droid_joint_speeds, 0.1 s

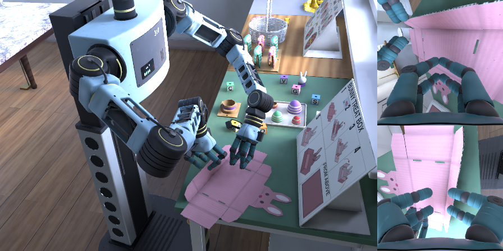R joints 71 26 -112 124 46 -84 -64, 310 -57 807, 23 -6 -97, -96 15 -24, 23, tips 19 -19 109, 19 20 109, -19 20 109, -19 -20 109. L joints 44 39 -76 94 94 -49 -66, 391 8 794, -13 -69 -71, 15 69 -71, 0, tips 19 4 129, 19 -9 131, -19 -7 131, -19 6 129. Torso joints 713. Base. Camera 647 -873 1648, -35 72 -60, 92 39 -7

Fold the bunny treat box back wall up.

[0.21, 0.53, 0.23, -0.54, 1.11, 0.39, -1.46, 0.79, 0.000, 0.000, 0.000, 0.000, 0.000, 0.000, 0.000, 0.000, 0.000, 0.000, 0.000, 0.000, 0.00, 0.00, 0.00, 0.01, 0.00, 0.00, 0.00, 1.00, 0.000, 0.000, 0.000, 0.000, 0.000, 0.000, 0.000, 0.000, 0.000, 0.000, 0.000, 0.000, 0.000, 0.000, 0.000, 0.00]
